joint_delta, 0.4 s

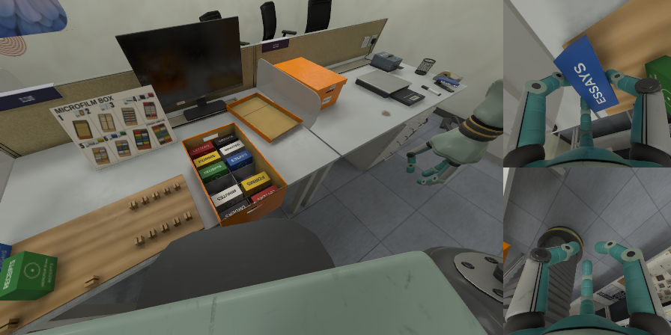R joints 56 100 -53 112 -119 112 -54, 291 -543 230, -2 1 -100, -86 -50 1, 28, tips 0 -22 147, 19 11 147, -19 11 147. L joints 80 82 -100 43 -102 89 -135, 308 771 98, 0 0 -100, 37 -93 0, 46, tips 0 38 147, 23 -16 145, -21 -16 145. Torso joints 347. Base. Head -10 52. Camera 97 -12 624, 60 -11 -79, -17 -98 0

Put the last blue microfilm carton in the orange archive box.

R500501499500501499500500t500501500i500500500m500500500 L601522518529369615473485t500484496i498510497m504514496
